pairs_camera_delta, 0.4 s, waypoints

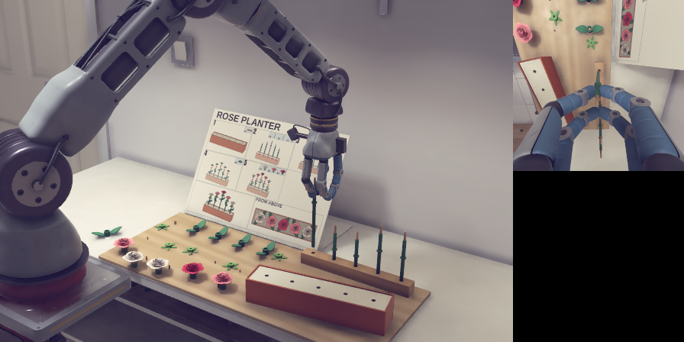R 146 47 1521, 1 93 37, 57 -31 76, 2, tips 18 -10 146, 18 8 146, -18 5 145, -18 -5 145. Base. Camera 802, 0 -93 -37

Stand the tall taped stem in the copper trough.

position x=+1 y=-4 z=-66 rotation rx=+0.0 ry=-3.1 rz=-1.1 grip=-2 thumb thumb_x=+0 thumb_y=+13 thumb_z=-6 index index_x=+0 index_y=-19 index_z=-10 middle middle_x=+0 middle_y=-16 middle_z=-8 ring ring_x=+0 ring_y=+16 ring_z=-8 | base forward=+0 left=+0 turn_left=+0.0
